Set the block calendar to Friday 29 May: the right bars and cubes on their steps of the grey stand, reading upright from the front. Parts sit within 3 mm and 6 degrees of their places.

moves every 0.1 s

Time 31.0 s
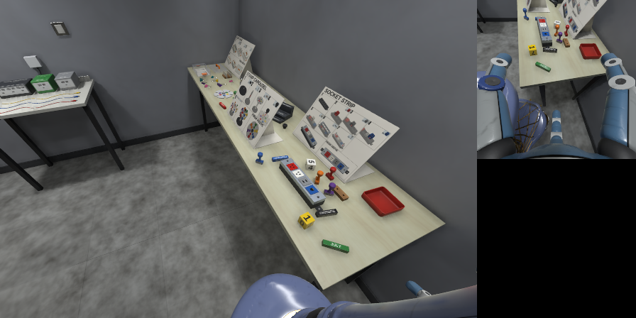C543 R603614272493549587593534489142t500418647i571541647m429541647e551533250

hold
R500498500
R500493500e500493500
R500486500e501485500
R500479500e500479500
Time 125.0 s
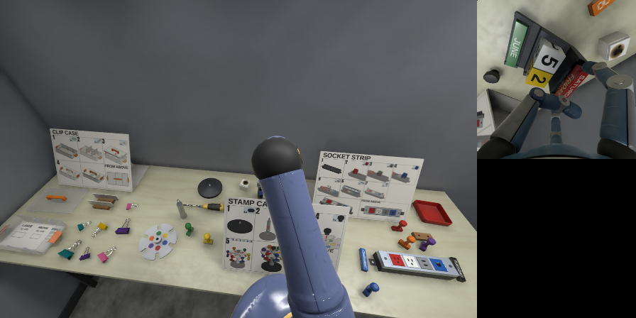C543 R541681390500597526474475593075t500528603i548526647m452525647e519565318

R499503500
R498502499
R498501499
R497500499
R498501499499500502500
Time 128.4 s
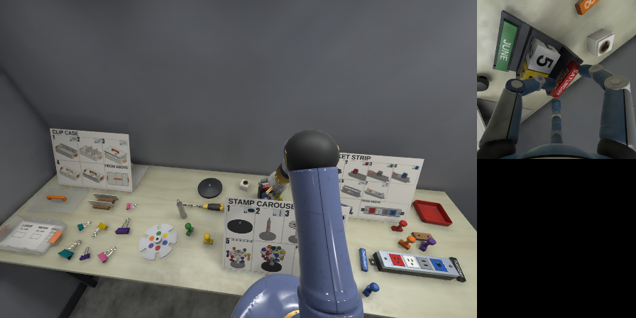C543 R541679390490592537477461589065t500475644i542524647m458524647e534560317

R500460498t500450509i512507500m488507500e484481479
R500455498t500470501i515509500m485509500e484480476
R499454498t500478500i515509500m484509500e488481475
R500453497t500484500i516509500m484509500e492482475
R500453497t500486500i514508500m486508500e494483476
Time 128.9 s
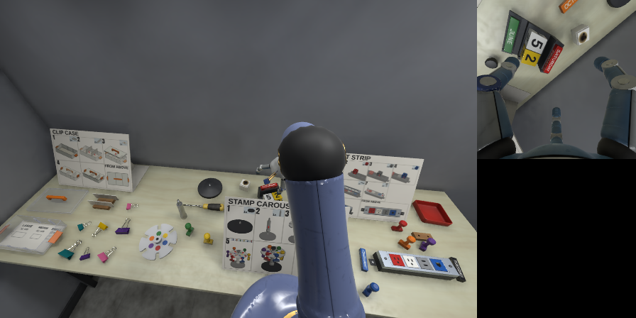C543 R540655389490592538478461589133t500427647i565537647m435538647e528550304

R500458498t500491500e496486479
R500466499t500493499
R500480499t500496499
R500493500t500498500
hold
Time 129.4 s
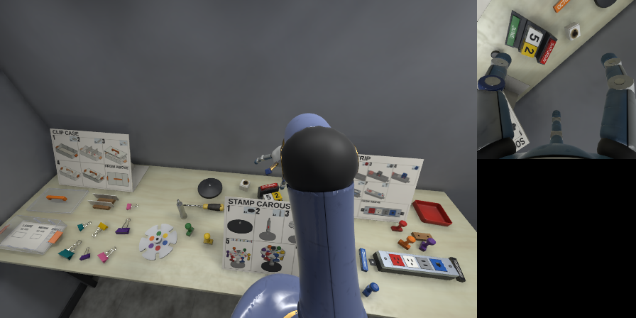C543 R540644389490592537477461589142t500417647i571541647m429541647e527545297

Rt500501500
hold
hold
hold
hold
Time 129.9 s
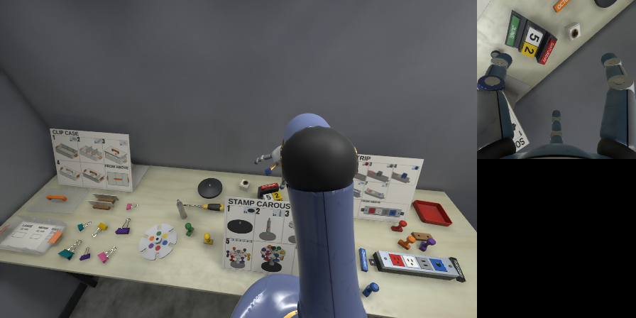C543 R540644389490592537477461589142t500418647i571541647m429541647e527545297

hold
hold
hold
hold
hold
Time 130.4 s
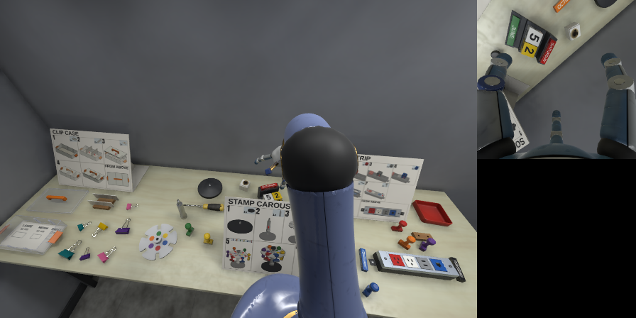C543 R540644389490592537477461589142t500418647i571541647m429541647e527545297

done
